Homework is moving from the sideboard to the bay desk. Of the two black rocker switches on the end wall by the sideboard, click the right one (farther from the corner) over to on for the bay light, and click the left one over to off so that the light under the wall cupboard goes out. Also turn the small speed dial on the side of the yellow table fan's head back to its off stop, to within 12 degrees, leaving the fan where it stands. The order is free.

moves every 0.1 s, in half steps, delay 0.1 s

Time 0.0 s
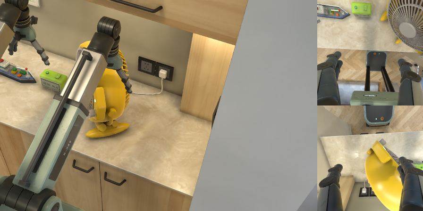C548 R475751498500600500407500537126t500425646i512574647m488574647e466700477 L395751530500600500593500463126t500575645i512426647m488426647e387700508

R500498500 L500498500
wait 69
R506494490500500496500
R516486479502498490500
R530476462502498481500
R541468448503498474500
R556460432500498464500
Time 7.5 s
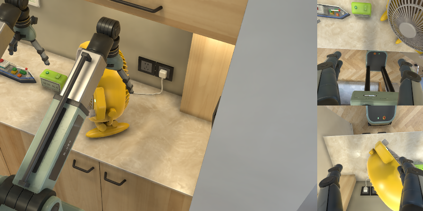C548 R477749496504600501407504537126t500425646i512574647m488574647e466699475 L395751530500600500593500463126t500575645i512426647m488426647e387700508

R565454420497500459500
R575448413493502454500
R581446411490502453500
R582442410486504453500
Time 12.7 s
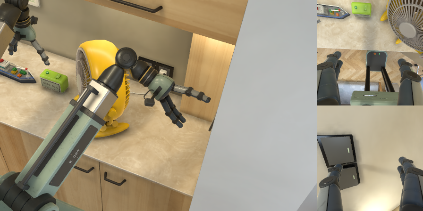C548 R540715439582541460463591518126t500425646i512574647m488574647e477703446 L395751530500600500593500463126t500575645i512426647m488426647e387700508

R544526552
R546520535
R543512519
R536508505
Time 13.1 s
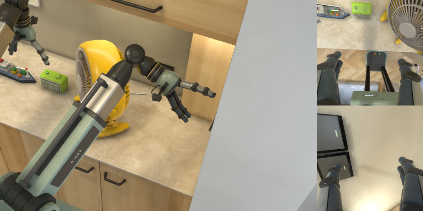C548 R547720448582541460463591518126t500425646i512574647m488574647e483705455 L395751530500600500593500463126t500575645i512426647m488426647e387700508

R526502498
R520500495
R512498496
R508498498
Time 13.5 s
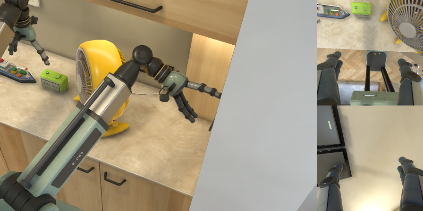C548 R551721449582541460463591518126t500425646i512574647m488574647e487706455 L395751530500600500593500463126t500575645i512426647m488426647e387700508

hold
hold
R504500498
hold
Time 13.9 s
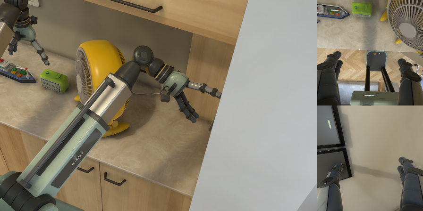C548 R552721449582540460464592518126t500426646i512574647m488574647e488706455 L395751530500600500593500463126t500575645i512426647m488426647e387700508

hold
Rt500499500
hold
Rt500499499
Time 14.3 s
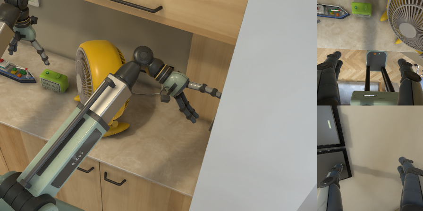C548 R552721449583540460464592518126t500425646i512574647m488574647e488707455 L395751530500600500593500463126t500575645i512426647m488426647e387700508

R504498498
Rt500498499
R498500501t500510500i500490500m500490500
R484502504498498501500t500512500i500488500m500488500
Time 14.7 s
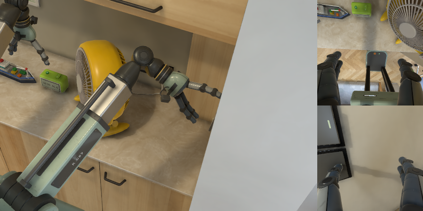C548 R552721449583540460464592518126t500425645i512574647m488574647e488707455 L395751530500600500593500463126t500575645i512426647m488426647e387700508

R462506510496496500500t500512500i500489500m500489500
R436508519490494498500t500508499i500490499m500490499
R413514528487492497500t500506500i500489500m500489500
R392522534485492496500t500506500i500489500m500489500
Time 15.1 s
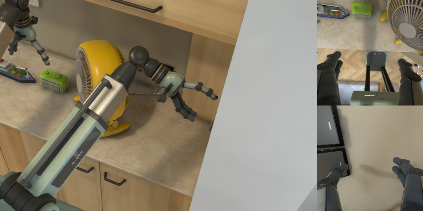C548 R548722450583539461464592515103t500439645i512559647m488559647e483708455 L396751530500600500593500463126t500575645i512426647m488426647e387700508

R377532539482490496500t500506500i500488500m500488500
R369538543480488496500t500507500i500496500m500496500
R366542545480486496500t500508500i500496500m500496500
R366544545479486499500t500509500i500497500m500497500
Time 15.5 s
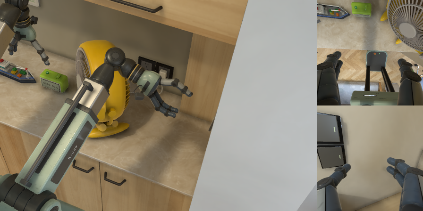C548 R530726456586534462465594505083t500446645i512547647m488547647e467715458 L395751530500600500593500463126t500575645i512426647m488426647e387700508

R368548544479484499500t500501501i500495500m500495500
R369550543479484499500t500499500i500498500m500498500
R369554543479482499500t500502500
R370558540481482498500t500506500i500495500m500495500
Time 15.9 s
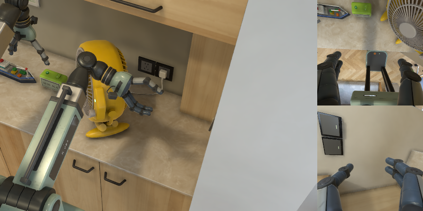C548 R509733463590529466467594491075t500451646i512543647m488543647e449723460 L395751530500600500593500463126t500575645i512426647m488426647e387700508

R370560540480480496500t500503500i500501500m500501500
R372562539480478496500t500504500i500497500m500497500
R373564537479476495500t500500499i500502500m500502500
R375568536479474495500i500502500m500502500
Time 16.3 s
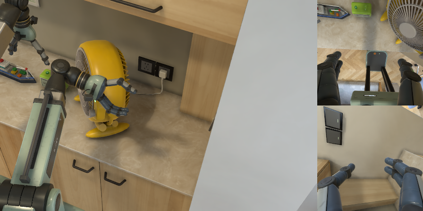C548 R489743470593523473470593478069t500456646i512542647m488542647e431733461 L395751530500600500593500463126t500575645i512426647m488426647e387700508

R377574535479472495500t500499500
R380578533482470496500
R385584533482468496500
R389588533484466495500
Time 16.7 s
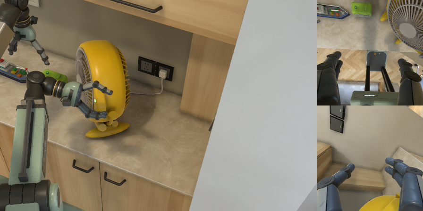C548 R470754476597518485478590464071t500455645i512543647m488543647e414744460 L395751530500600500593500463126t500575645i512426647m488426647e387700508

R395596532484464495500
R404604532486464494500
R419606529487466496500
R436602528490468498500
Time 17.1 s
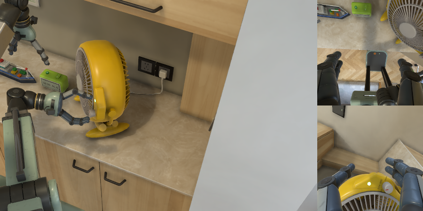C548 R453768481599513503489587453071t500455646i512543647m488543647e400758456 L395751530500600500593500463126t500575645i512426647m488426647e387700508

R453588523493474499500
R470572520496480500500
R480550514498486501500
R491530509
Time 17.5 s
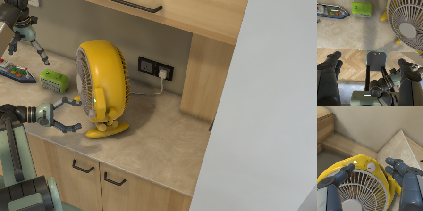C548 R444783486598512517499585448071t500456646i512543647m488543647e394770453 L395751530500600500593500463126t500575645i512426647m488426647e387700508

hold
hold
hold
hold
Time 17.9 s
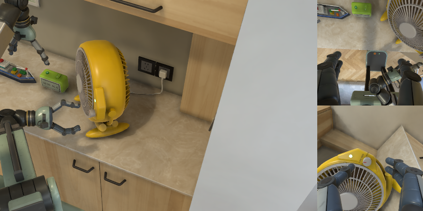C548 R443787487597512520500585447071t500456646i512543647m488543647e393773453 L395751530500600500593500463126t500575645i512426647m488426647e387700508

hold
hold
hold
R502496499
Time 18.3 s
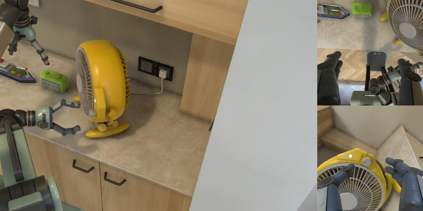C548 R443787487597512520500585447071t500456646i512543647m488543647e393773453 L395751530500600500593500463126t500575645i512426647m488426647e387700508

hold
hold
hold
hold
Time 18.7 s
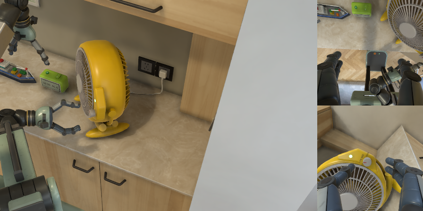C548 R443787487597512520500585447071t500456646i512543647m488543647e394772453 L395751530500600500593500463126t500575645i512426647m488426647e387700508

hold
hold
hold
hold
